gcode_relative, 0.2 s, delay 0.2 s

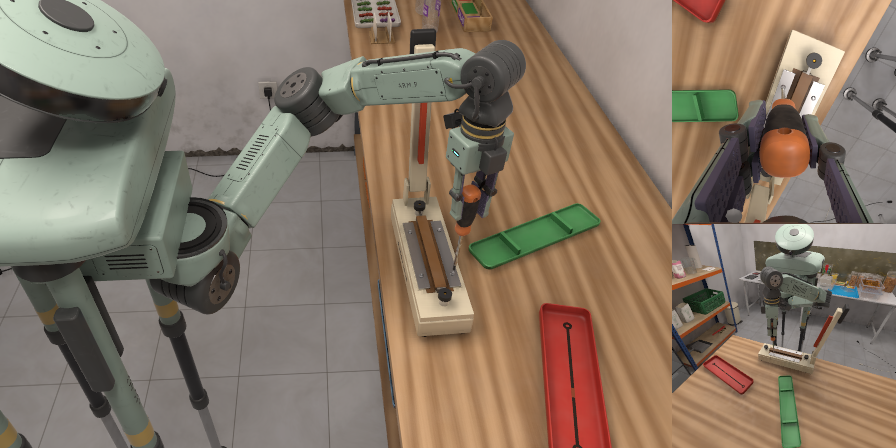R 681 69 244, 0 0 -100, -92 -38 0, 31. Base. Camera 438 -662 889, 2 73 -68, 100 -4 -1

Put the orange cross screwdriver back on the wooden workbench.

G91 G1 X-28.2 Y23.1 Z5.0 A0.0 B0.0 C0.0 S21.7
